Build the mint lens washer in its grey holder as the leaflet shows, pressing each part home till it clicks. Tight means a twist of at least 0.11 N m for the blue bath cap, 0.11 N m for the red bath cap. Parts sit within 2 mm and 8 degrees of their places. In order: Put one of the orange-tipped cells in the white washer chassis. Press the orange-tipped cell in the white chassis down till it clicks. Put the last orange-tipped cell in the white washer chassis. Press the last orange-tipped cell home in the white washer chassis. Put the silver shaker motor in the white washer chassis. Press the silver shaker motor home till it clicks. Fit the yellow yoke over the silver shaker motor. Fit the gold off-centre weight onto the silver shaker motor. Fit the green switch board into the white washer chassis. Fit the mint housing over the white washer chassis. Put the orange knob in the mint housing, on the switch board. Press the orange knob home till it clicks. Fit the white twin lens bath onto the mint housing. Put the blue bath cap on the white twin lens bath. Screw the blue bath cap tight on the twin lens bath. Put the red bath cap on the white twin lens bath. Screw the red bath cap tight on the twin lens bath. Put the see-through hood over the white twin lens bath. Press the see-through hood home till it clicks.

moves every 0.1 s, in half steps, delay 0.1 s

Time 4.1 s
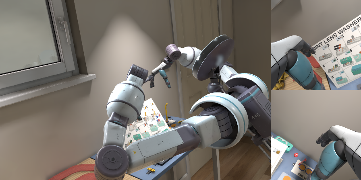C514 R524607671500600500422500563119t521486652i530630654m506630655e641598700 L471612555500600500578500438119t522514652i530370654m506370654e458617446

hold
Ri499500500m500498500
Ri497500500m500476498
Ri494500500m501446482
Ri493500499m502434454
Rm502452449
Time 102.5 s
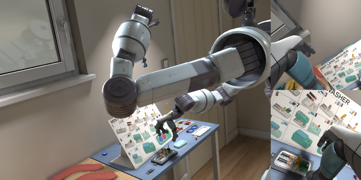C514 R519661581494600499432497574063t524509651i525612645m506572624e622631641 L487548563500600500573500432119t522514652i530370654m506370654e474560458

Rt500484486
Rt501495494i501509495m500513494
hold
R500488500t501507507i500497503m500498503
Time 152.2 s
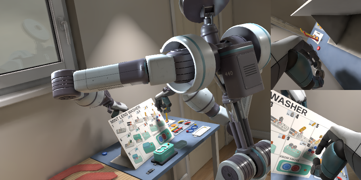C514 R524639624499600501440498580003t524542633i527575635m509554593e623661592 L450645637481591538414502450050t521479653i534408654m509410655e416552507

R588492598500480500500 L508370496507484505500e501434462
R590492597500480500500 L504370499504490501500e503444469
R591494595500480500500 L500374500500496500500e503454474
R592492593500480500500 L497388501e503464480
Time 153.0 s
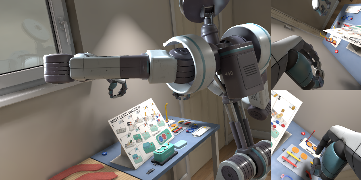C514 R561636663499600501419499559003t524542633i527575635m509554593e665647608 L453601634475590537420503440050t521479653i534408654m509410655e416533494

R612488573500486500500 L539480459483486489500e504478489
R617494564498490499500 L530498464484488490500e502492494
R619488559501492498500 L519506477489492494500e501498498
R621494547 L508512490e499502502
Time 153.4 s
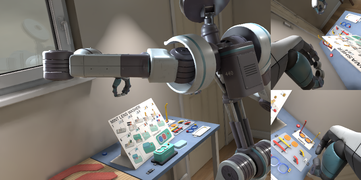C514 R585633678498600500414499551003t524542633i527575635m509554593e683638608 L459598626479595524426501433050t521479653i534408654m509410655e417529492

R624494539501500498500e562474465 Le499498502
R621496531499504497500e552478462 L500500500
R612498526e545482465
R588504522
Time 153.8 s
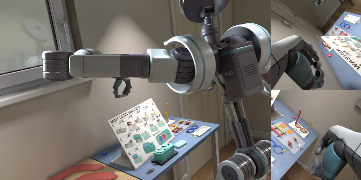C514 R610632686499600500414499551003t524542633i527575635m509554593e696632601 L460599625479595523426500432050t521479653i534408654m509410655e417529492

R560510516501502498500
R531506509
hold
hold
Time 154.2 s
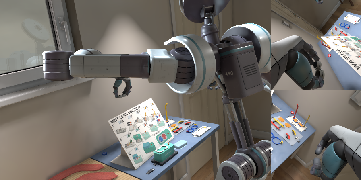C514 R622633688499600500414499551003t524542633i527575635m509554593e701631596 L460599625479595523426500432050t521479653i534408654m509410655e417529492

hold
B496498505
B486492518
B473483536
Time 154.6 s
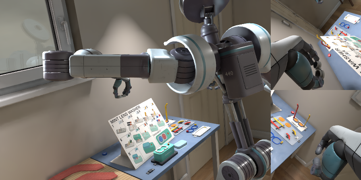C514 R620633688500600500414500551003t524542633i527575635m509554593e701630596 L460600624479595522427500432050t521479653i534408654m509410655e417529491

B461475552
B454471561
B452470562
B457473556
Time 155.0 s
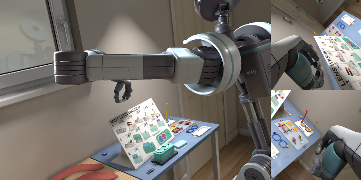C514 R612633683500600500407500537003t524542633i527575635m509554593e705630604 L463599595476595519438500422050t521479653i534408654m509410655e437529462

B468480543
B482489525
R491504506498500499500
hold
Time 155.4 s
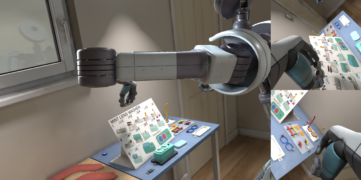C514 R608633679500600500404499527003t524542633i527575635m509554593e708630611 L469599576473595517447500415050t521479653i534408654m509410655e461530436

hold
hold
R504498498
hold
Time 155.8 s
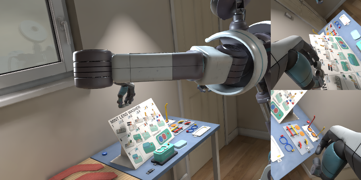C514 R606633679500600500404500527003t524542633i527575635m509554593e708630611 L467600577474595517446500416050t521479653i534408654m509410655e460529437

hold
hold
hold
hold
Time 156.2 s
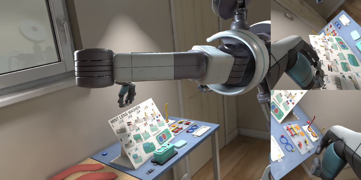C514 R607633679500600500404500527003t524542633i527575635m509554593e708630611 L468600576474595517446500416050t521479653i534408654m509410655e461529437

L508478506500494500500
L517460514500486500500
L532452530500472500500
L545458544500460500500
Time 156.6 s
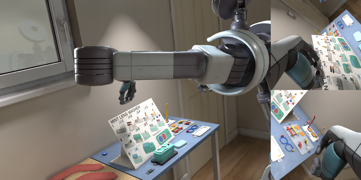C514 R607633679500600500404500527003t524542633i527575635m509554593e708630611 L470594578473595515452500412050t521479653i534408654m509410655e461528437

L554468552501454498500e489470564
L557476555503450500500e484492574
L558486556503446500500e480506591
L563492557503442500500e485490614
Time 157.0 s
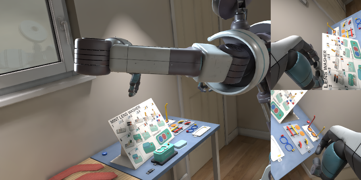C514 R607633679500600500404500527003t524542633i527575635m509554593e708630611 L480588588470595505484501401050t521479653i534408654m509410655e459522450

L566502556503436500500e494476637
L568512556502434501500e502470653
L569524551502432501500e511476662
L567534545502432501500e522486667
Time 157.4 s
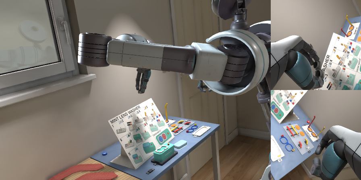C514 R607633679500600500404500527003t524542633i527575635m509554593e708630611 L492589598471596495523502403050t521479653i534408654m509410655e457518476

L562540537500432503500e533492665
L560552530499434502500e545490662
L559554527500434503500e552502655
L557562523499434502500e554526646
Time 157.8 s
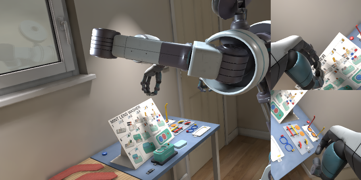C514 R607633679500600500404500527003t524542633i527575635m509554593e708630611 L505596606476596484566503425050t521479653i534408654m509410655e463516509

L557564520499434502500e564510635
L555568519499434502500e572494624
L554568516499436502500e570514613
L557574513499440502500e569524603
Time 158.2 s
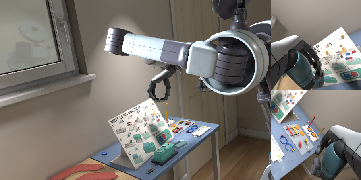C514 R607633679500600500404500527003t524542633i527575635m509554593e708630611 L518611611487596475595505468050t521479653i534408654m509410655e475518536

L557578513499442502500e565536592
L558574514499446502500e560552581
L564584513499450502500e556564574
L567588513500456503500
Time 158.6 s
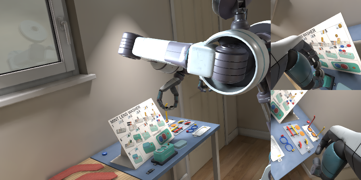C514 R607633679500600500404500527003t524542633i527575635m509554593e708630611 L531627613497596471600505508050t521479653i534408654m509410655e488526556

L568588511500468503500e537612548
L569592507500482503500e520658527
L567598503502492501500e522672513
L562604502502498501500e535646513
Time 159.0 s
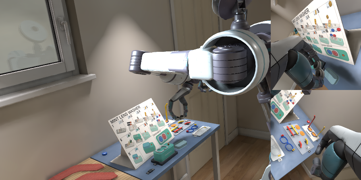C514 R607633679500600500404500527003t524542633i527575635m509554593e708630611 L545646615501596471596507528050t521479653i534408654m509410655e497549566

L555610502e545618512
L542612503502502501500e543606506
L528598502e534592497
L513576499e523570492
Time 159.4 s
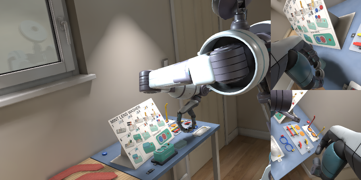C514 R607633679500600500404500527003t524542633i527575635m509554593e708630611 L555668616500596470595508529050t521479653i534408654m509410655e505575568

L503550500e511548491
L500532500e506532492
L501526498e505526493
L500518500e503516495
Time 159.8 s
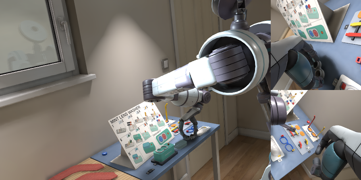C514 R607633679500600500404500527003t524542633i527575635m509554593e708630611 L556678616501596471596508528050t521479653i534408654m509410655e508587567

L499514502e505512496
L500510500e504510498
L500506500e503506500
Le500504500
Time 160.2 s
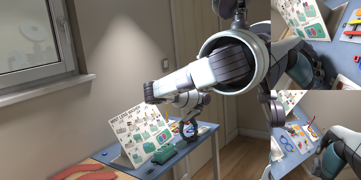C514 R607633679500600500404500527003t524542633i527575635m509554593e708630611 L556681616500596471596508528050t521479653i534408654m509410655e509590566

hold
hold
L500502500
L500506500499500502500
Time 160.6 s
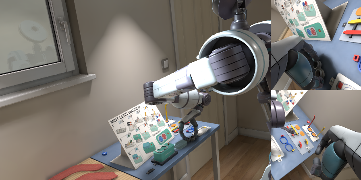C514 R607633679500600500404500527003t524542633i527575635m509554593e708630611 L556681616500596471596508528050t521479653i534408654m509410655e509590566

hold
hold
hold
L498500499t501489499i499506499m500506498
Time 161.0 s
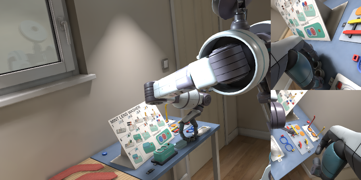C514 R607633679500600500404500527003t524542633i527575635m509554593e708630611 L556681616500596471596509528050t521479653i534408655m509410655e510590566

Lt500496500i500502500m500502500
L500500500t500501500i500499500m500499500
L500496500
L500478500i500499500m500498500e497476508
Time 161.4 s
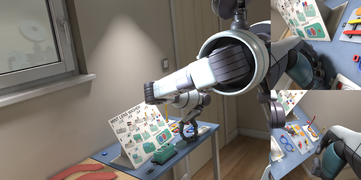C514 R607633679500600500404500527003t524542633i527575635m509554593e708630611 L556681616500596471596509528052t521481653i534406655m509410655e510590566

L500458500500502500500t500501500i500499500m500498500e491456513
L498450499504510501500t500503500i500497500m500497500e481456506
L495458489510520500500t500506500i500494500m500492500e468474487
L488462482520540497500t500508500i500491500m500488500e443484462
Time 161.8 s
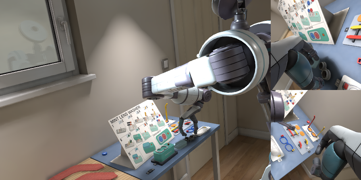C514 R607633679500600500404500527003t524542633i527575635m509554593e708630611 L556674616498596473597508524057t521483653i534404655m509407655e507584567

L483466476527558492500
L482472473529562491500t500502500
L482476477527556490500
L487492484519540491500
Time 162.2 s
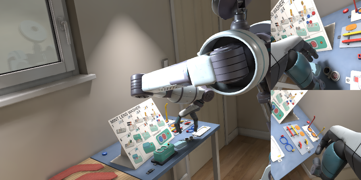C514 R607633679500600500404500527003t524542633i527575635m509554593e708630611 L553667612496600492599503486072t521489653i534396655m509396655e494577559

L493506490510526493500
L498510496503512495500
L498504499
Le500494503
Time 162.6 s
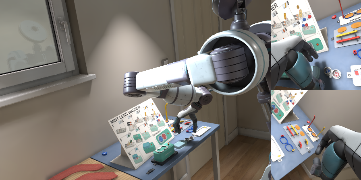C514 R607633679500600500404500527003t524542633i527575635m509554593e708630611 L552667611500600500595500470072t521489653i534396655m509396655e486572552

hold
hold
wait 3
L497502500
hold
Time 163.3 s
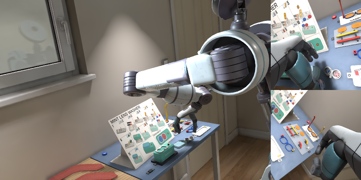C514 R607633679500600500404500527003t524542633i527575635m509554593e708630611 L551667610500600500595500470072t521489653i534396655m509396655e486572552

hold
hold
Lt500501500i499498500m500501499
Lt500506501i497492501m499514495
Lt500515501i493483501m498537476
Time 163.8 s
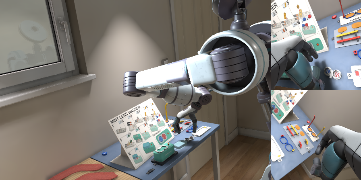C514 R607633679500600500404500527003t524542633i527575635m509554593e708630611 L551668611500600500595500470073t521489653i533395655m509397654e485572552

Lt500521499i492480499m499544455
Lt501518498i492484497m500532451
Li494492497
Lm501504487
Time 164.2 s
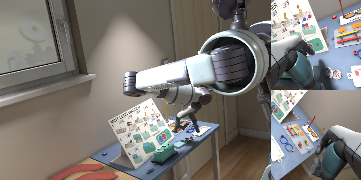C514 R607633679500600500404500527003t524542633i527575635m509554593e708630611 L551668611500600500596500470083t521512652i524372654m508445604e485572552

Lm501501493
Lm501500495
Lm500499496
hold
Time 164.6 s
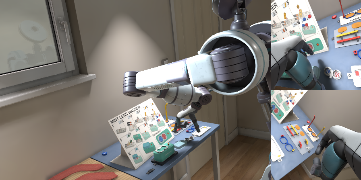C514 R607633679500600500404500527003t524542633i527575635m509554593e708630611 L551668611500600500596500470085t522513652i521371653m509446594e485572552

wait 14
L500496500t500495501i500507502
L500492500500502500500t500491501i500511502
L500490500t500489501i500513502
L500492500502504501500t500489500i500512500
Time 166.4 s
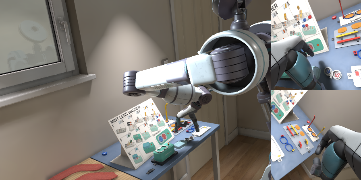C514 R607633679500600500404500527003t524542633i527575635m509554593e708630611 L551667611500600500595500470074t522506653i522380655m508446593e485571552

L500496500502506501500t500490500i500511500
L500498500500508500500t499490500i500511499
L500500500500508500500t499490500i500510494
L500502500500510500500t500490495i501510488
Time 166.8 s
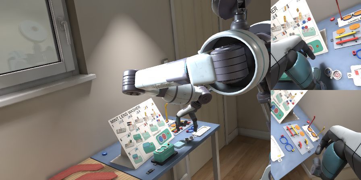C514 R607633679500600500404500527003t524542633i527575635m509554593e708630611 L551666611499600500594501465053t521494653i522395654m508446593e485570552

L500506500500512500500t501489488i502509484
L500508500502514501500t503490485i503509487
L500510500502516501500t502494488i502509493e497486500
L502508501502518501500t501494491i501510498e496488499
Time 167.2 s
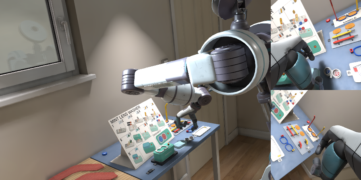C514 R607633679500600500404500527003t524542633i527575635m509554593e708630611 L551667611499600500591501458034t523481642i524407638m508446593e484569551

L500508503500518500500t500492494i501506499e490508486
L500512500500520500500t500490497i501506500e485532472
L499512502502522501500t500492499e483540466
L500514500502522501500t500494500i500503500e482542463
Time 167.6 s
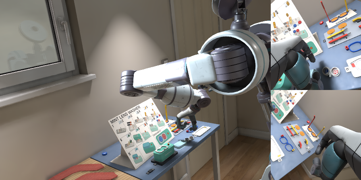C514 R607633679500600500404500527003t524542633i527575635m509554593e708630611 L551669611498600501585502447020t524471633i526416635m508446593e482570549

L500514500502522501500t500499500e483540461
L500512503502522501500t500499500e483536461
L500512503502522501500e486520471
L500512500503520500500t500499499i500503499m500500499e488502482
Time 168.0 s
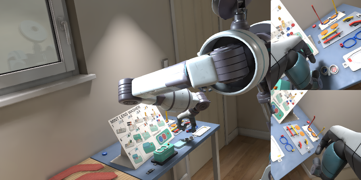C514 R607633679500600500404500527003t524542633i527575635m509554593e708630611 L551671611497600502575503434014t524467633i526419635m508446593e479578541

L500510500503518500500t500499500i500501500m500501500
L500510500503516500500t500499500i500499500m500500501
L499508502502516501500i500499500m500500501
L500510500502514501500t500499500i500499500
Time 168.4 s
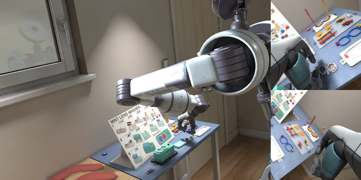C514 R607633679500600500404500527003t524542633i527575635m509554593e708630611 L551674612497600503564505424012t524465633i526420635m508446593e477578539

L500510500500512500500
L500512500501510498500
L499510502501508498500
L500512500500506500500e500498500
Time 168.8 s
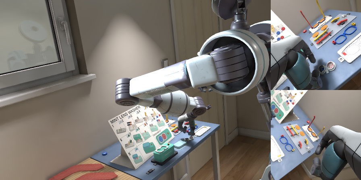C514 R607633679500600500404500527003t524542633i527575635m509554593e708630611 L551676612497600504558505418012t524465633i526419635m508446593e476577537

L500510500e502498504
L502508501e502502501
Le500504500
hold
